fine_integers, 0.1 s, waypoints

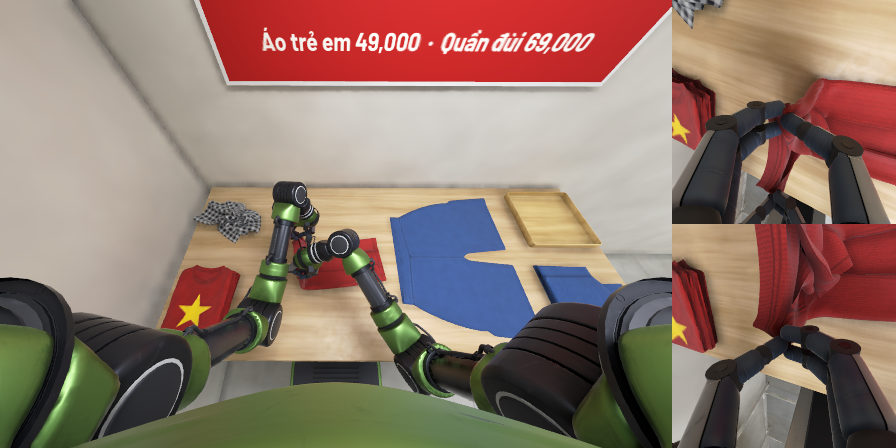R 368 120 953, -4 34 -94, 13 -93 -34, 0, tips 0 -5 141, 12 5 143, -12 6 143. L 516 140 951, -5 34 -94, 13 -93 -34, 0, tips 0 5 141, 12 -7 144, -12 -6 144. Base. Head 0 57. Camera 103 0 1678, 54 0 -84, 0 -100 0
36768,12035,95306,-27845,-1938,284,0,0,-492,14112,1152,522,14333,-1151,584,14342,51632,14006,95054,-27876,-1903,391,0,0,506,14079,1152,-744,14441,-1151,-610,14375,0,0,0,-2,10009

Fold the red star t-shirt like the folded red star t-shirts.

36784,11920,95436,-27844,-1919,309,0,0,1527,12834,1152,-1159,13439,-1152,-1148,13451,51626,13886,95123,-27833,-1902,421,0,0,-1516,12822,1151,1156,13451,-1151,1064,13488,-23,-3,2,-32,10009
